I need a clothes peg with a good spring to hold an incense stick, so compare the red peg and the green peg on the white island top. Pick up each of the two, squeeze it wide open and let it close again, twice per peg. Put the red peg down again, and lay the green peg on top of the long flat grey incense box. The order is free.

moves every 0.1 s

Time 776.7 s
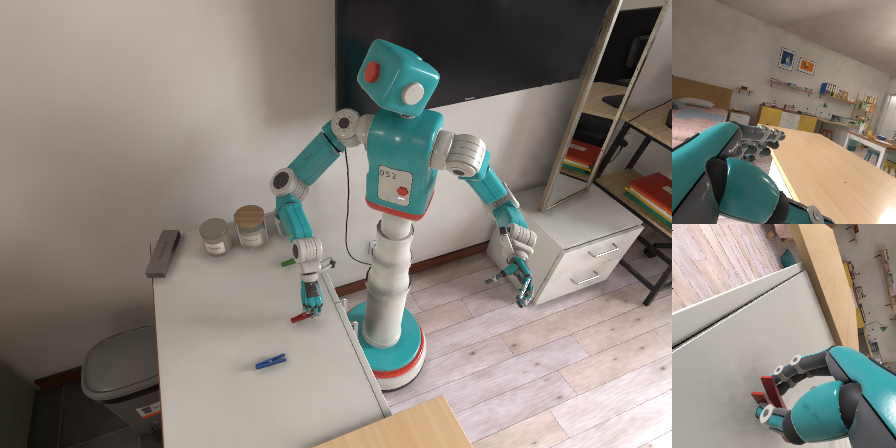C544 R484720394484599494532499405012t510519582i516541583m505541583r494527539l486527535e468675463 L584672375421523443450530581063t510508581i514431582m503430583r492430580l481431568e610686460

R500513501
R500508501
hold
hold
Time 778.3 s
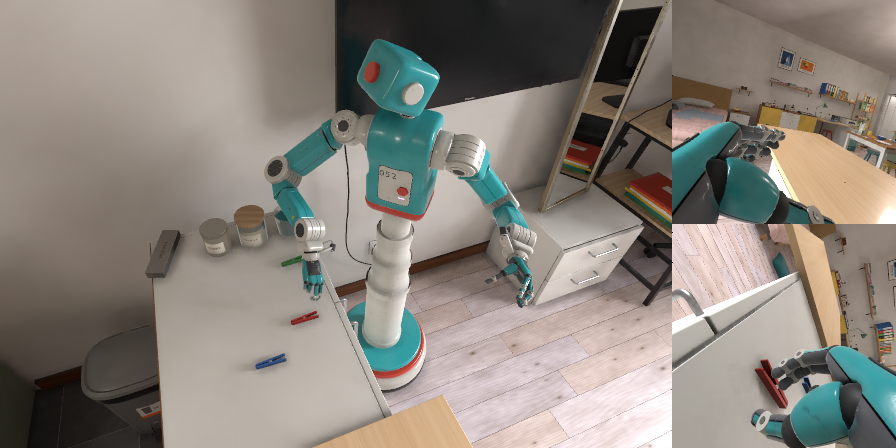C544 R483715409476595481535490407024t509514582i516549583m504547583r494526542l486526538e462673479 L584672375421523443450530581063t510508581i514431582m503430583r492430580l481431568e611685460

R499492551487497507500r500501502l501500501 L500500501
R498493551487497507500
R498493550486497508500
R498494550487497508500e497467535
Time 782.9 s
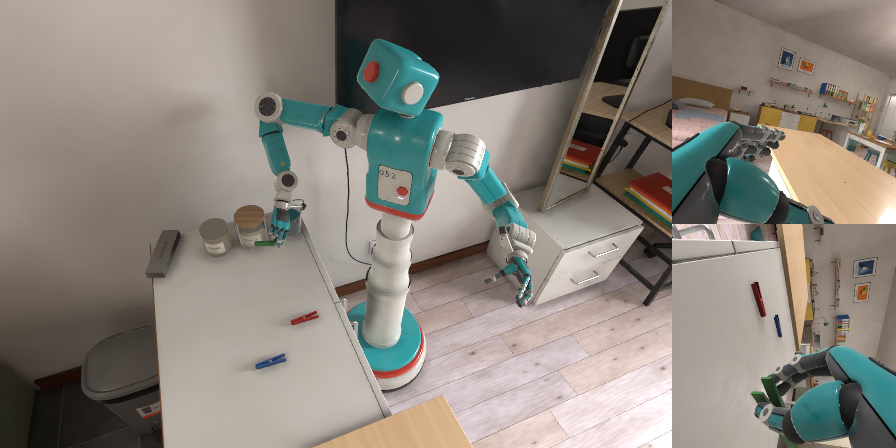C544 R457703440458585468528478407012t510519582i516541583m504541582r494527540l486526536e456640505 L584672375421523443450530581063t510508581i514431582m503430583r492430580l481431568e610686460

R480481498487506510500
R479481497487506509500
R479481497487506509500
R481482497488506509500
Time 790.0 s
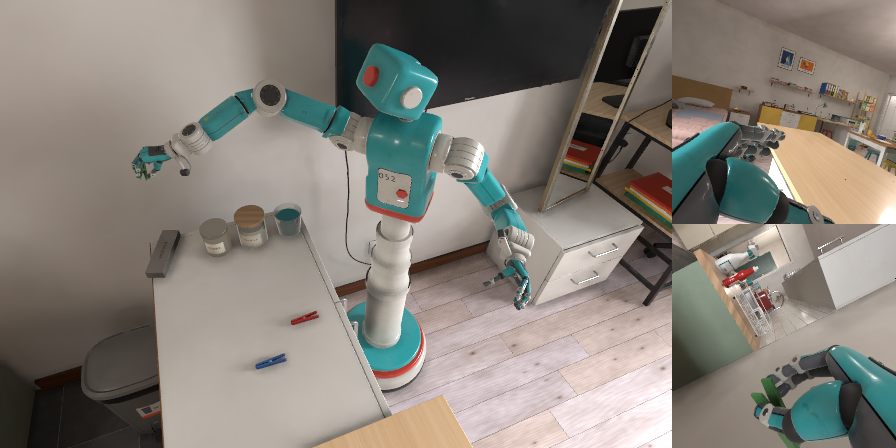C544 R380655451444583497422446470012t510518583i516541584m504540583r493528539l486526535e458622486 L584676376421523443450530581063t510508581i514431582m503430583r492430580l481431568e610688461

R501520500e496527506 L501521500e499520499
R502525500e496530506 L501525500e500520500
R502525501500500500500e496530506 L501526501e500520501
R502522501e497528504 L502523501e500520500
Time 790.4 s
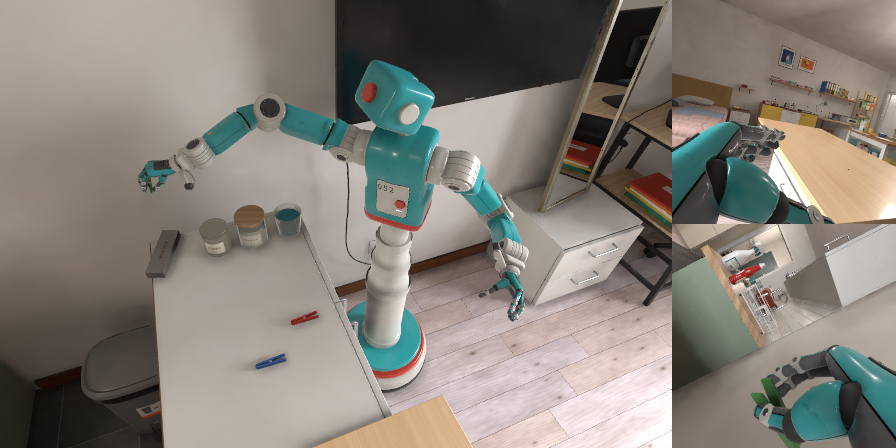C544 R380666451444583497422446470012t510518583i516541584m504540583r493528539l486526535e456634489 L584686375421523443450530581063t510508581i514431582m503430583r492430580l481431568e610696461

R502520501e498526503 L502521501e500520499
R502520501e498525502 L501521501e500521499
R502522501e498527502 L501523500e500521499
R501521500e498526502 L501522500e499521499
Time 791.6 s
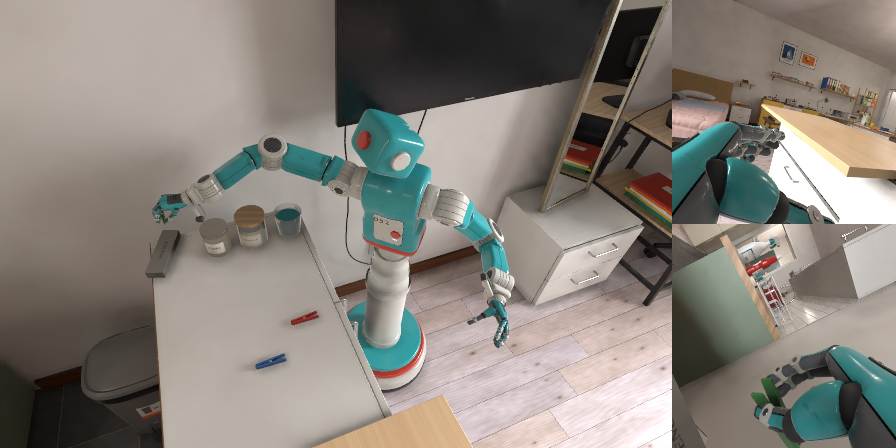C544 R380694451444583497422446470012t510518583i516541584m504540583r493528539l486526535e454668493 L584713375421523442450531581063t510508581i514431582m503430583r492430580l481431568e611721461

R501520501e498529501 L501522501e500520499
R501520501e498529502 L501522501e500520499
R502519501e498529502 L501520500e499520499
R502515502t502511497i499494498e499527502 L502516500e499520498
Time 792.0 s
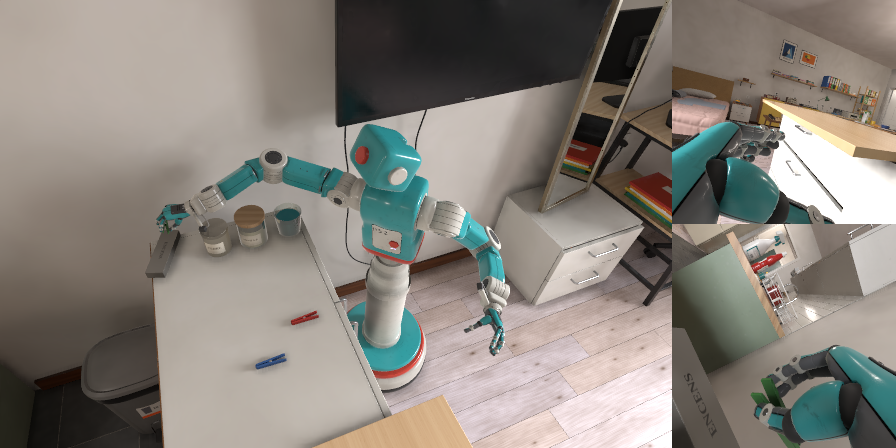C544 R380702451444583497422446470012t510518583i516541584m504540583r493528539l486526535e453680494 L584722375421523442450530581063t510508581i514431582m503430583r492430580l481431568e611729461

R502510502e499524501 L502511501e499519498
R502505502e499517501 L501506501e499512499
L501502501e499504499
Le499500499
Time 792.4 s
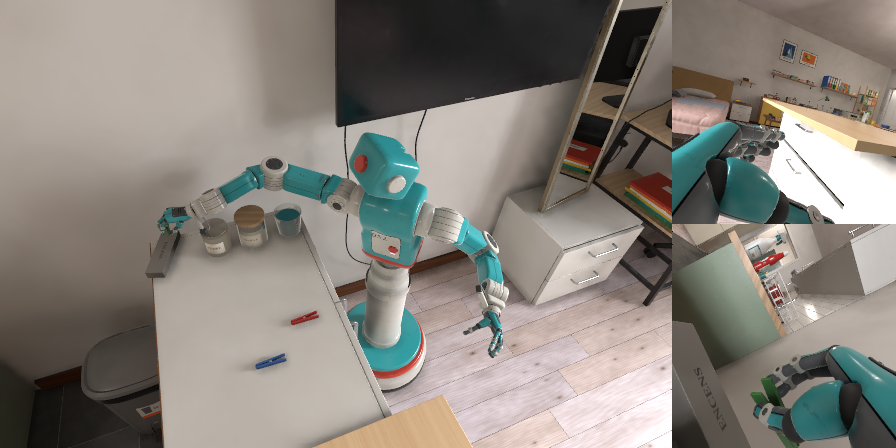C544 R380704451444583497421446470012t511518583i516540583m504540583r493528539l486526535e453687495 L584724376421523442450531581063t510508581i514431582m503430583r492430580l481431568e611734461

hold
hold
hold
R499506501502501493500
R495513500505501487500
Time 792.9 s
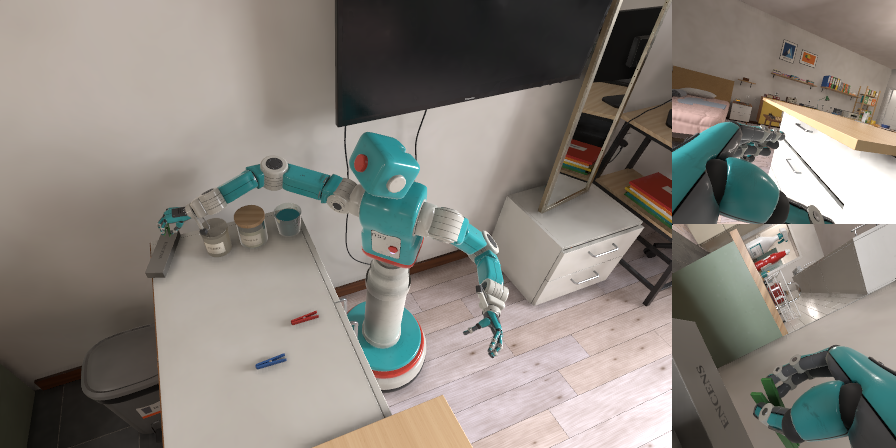C544 R379706452447585499419449470012t511518583i516540583m504540583r493528539l486526535e453685494 L584724376421523442450531581063t510508581i514431582m503430583r492430580l481431568e610734461

R494515497506501485500
R494515496505501486500
R496516497503500489500
R498517498502500493500
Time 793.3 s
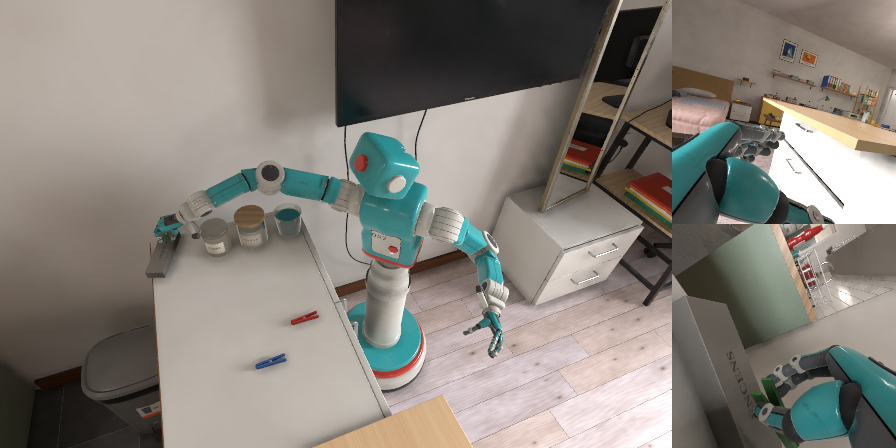C544 R377713450465593506411468467012t511518583i516540583m504540583r493528539l486526535e451682481 L584725375421523442450530581063t510508581i514431582m503430583r492430580l481431568e610734461

R500514500
R501510501500500499500
R502506502
hold
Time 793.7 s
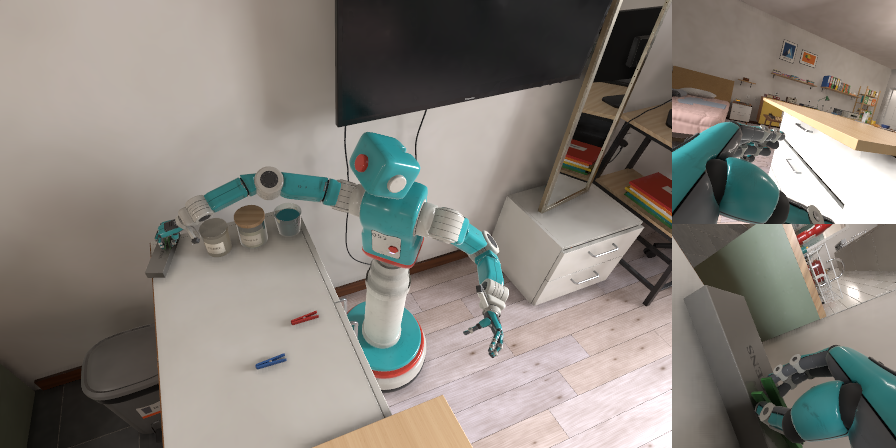C544 R376717450468594506410471467011t510520582i517541584m504540583r493528539l486526535e451684479 L584725376421523442450530581063t510508581i514431582m503430583r492430580l481431568e610734461

hold
hold
R500502501t501504499i499497499m500497499
R500501501t501500500i500499500m500499500
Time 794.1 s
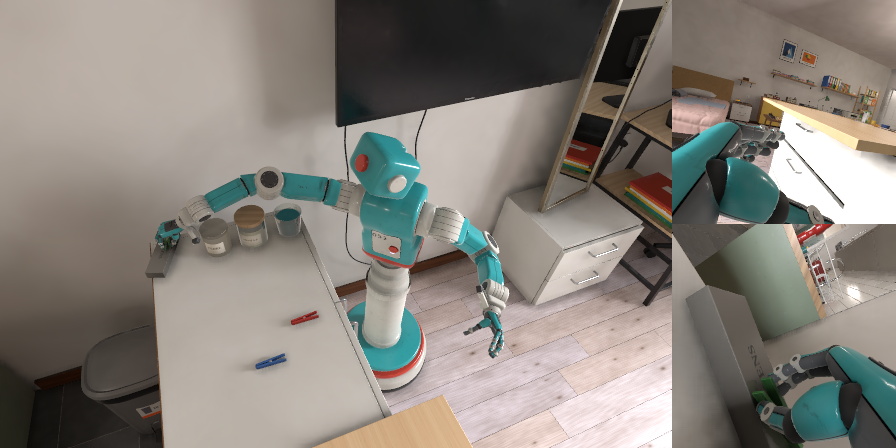C544 R377717450468594506410471467011t510520582i517541584m504541583r493528539l486526535e451684479 L584725376421523442450530581063t510508581i514431582m503430583r492430580l481431568e610734461

Rt500498500i500502500m500502500
R501499502t500496500i500504500m500504500
R501492502t500489500i500512499m500510499r500500501l500500501
R502482502t500488500i499510498m500509499r500499503l500499502
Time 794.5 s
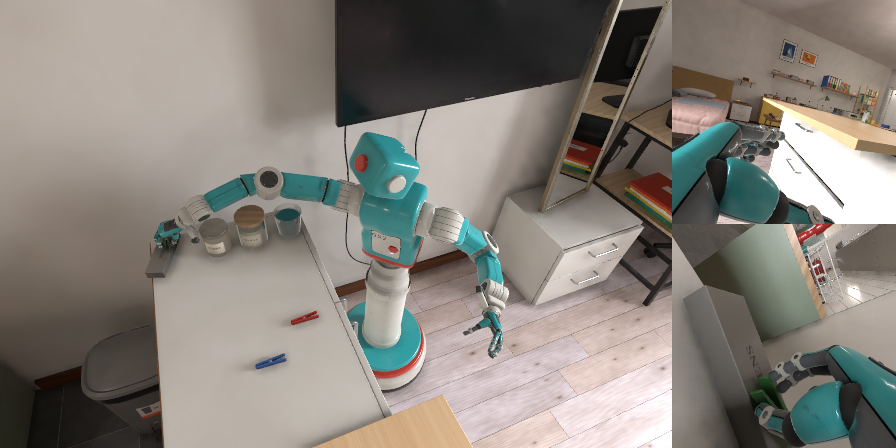C544 R376716450468594507410472467020t510516582i517546584m504546583r493528539l486526536e451684479 L584725376421523442450530581063t510508581i514431582m503430583r492430580l481431568e610734461

R506471502499500502500t500493500i499506499m500506500
R510463503499500505500t500499500i499500500r500500502l501499502
R515463504498500509500r500500501
R519465505498500513500m500499500r500500501
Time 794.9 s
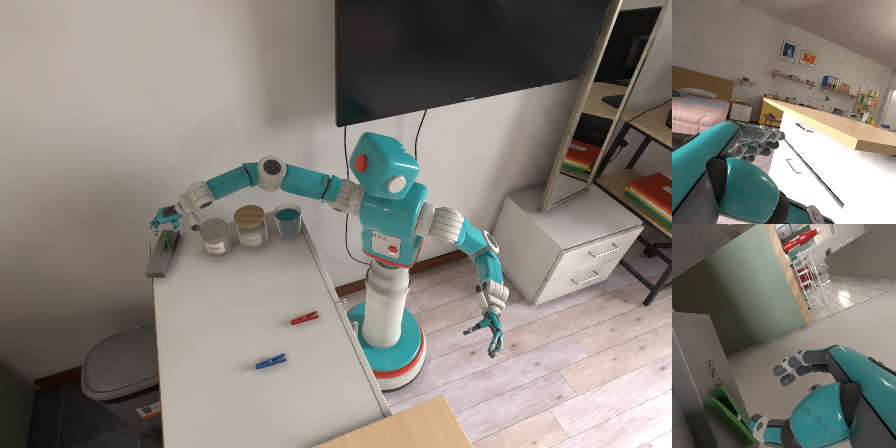C544 R379702451461592505412465468032t510510582i516552583m504552583r493527542l486525538e453679486 L584725376421523442450530581063t510508581i514431582m503430583r492430580l481431568e610734461

R522467506497500515500r500500501l500500501
R524466505496500516500r500500501e508502530
R524466505496500516500e508501524
R523467506496500514500e509498520
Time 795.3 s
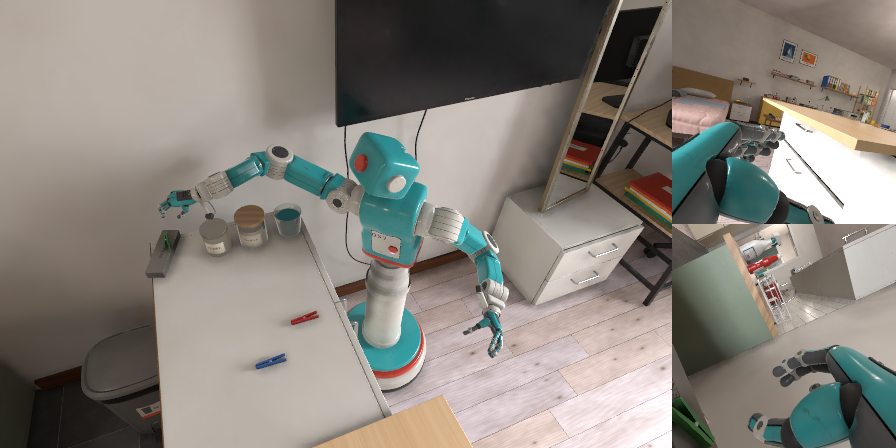C544 R388688453442581501422445470031t510510582i516551583m504551583r493527543l486525539e456679499 L584725376421523442450530581063t510508581i514431582m503430583r492430580l481431568e610734461

R515478504498500509500
R506491503499500504500
hold
hold
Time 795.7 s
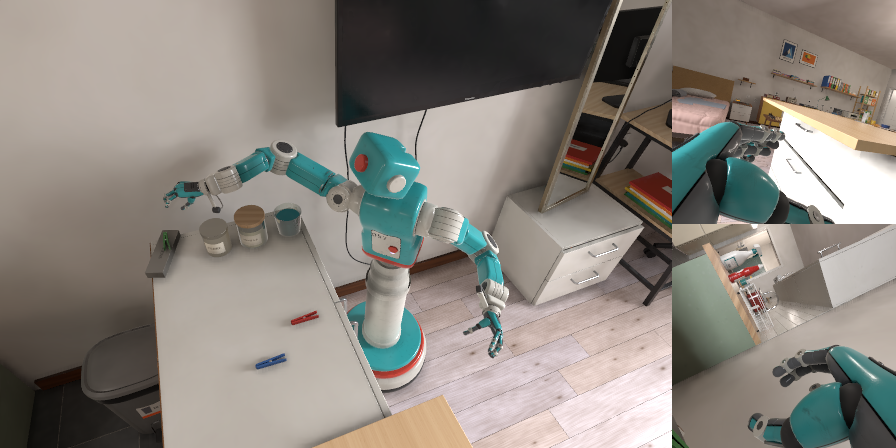C544 R391683454435576499427438471031t510510582i516551583m504551583r493527543l486525539e458678502 L584725376421523442450530581063t510508581i514431582m503430583r492430580l481431568e610734461

hold
hold
hold
hold
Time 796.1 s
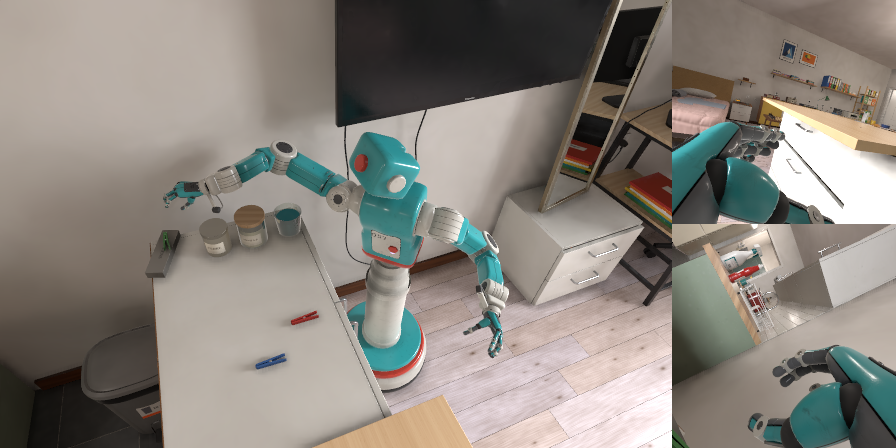C544 R391683454435576499427438471031t510510582i516551583m504551583r493527543l486525539e458678502 L584725376421523442450530581063t510508581i514431582m503430583r492430580l481431568e610734461

hold
hold
hold
hold
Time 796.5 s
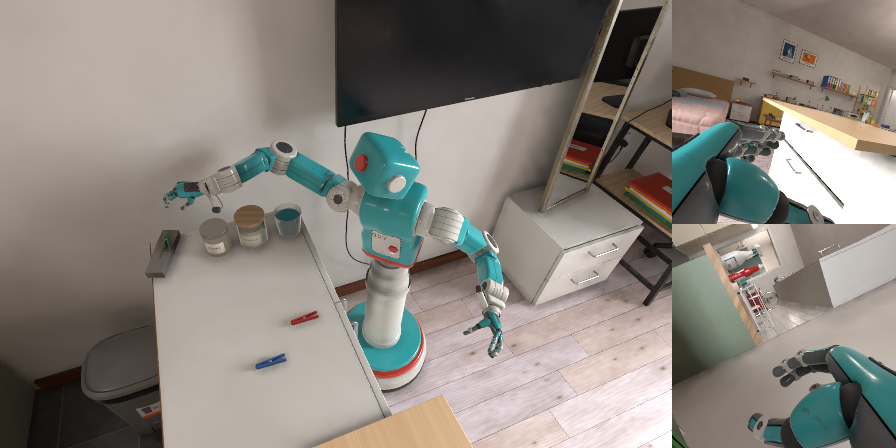C544 R391683454435576499427438471031t510510582i516551583m504551583r493527543l486525539e458678502 L584725376421523442450530581063t510508581i514431582m503430583r492430580l481431568e610734461

done
